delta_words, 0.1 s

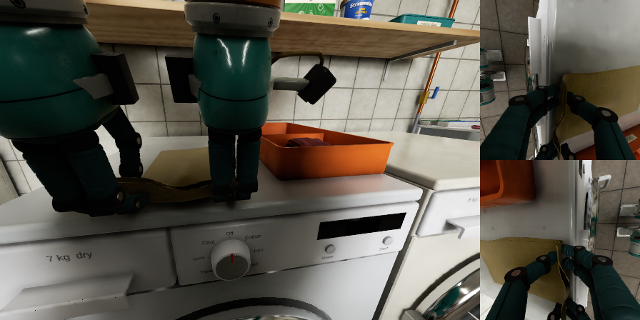R -13 87 184, -6 93 37, 15 38 -91, 4, tips 0 -11 146, 12 9 147, -12 10 147. L -127 90 162, -6 93 36, -16 -37 92, 4, tips 0 13 145, 12 -8 147, -12 -9 147. Base. Head -10 18. Camera 119, 0 31 95, 100 0 0

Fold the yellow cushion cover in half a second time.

R left 3 up 15 away 16 tipnear 2 close 4t500506500i500495500m500494500 L left 3 up 15 away 16 tipnear 2 tipright 1 close 4t500495500i500506500m500505500 B500500500
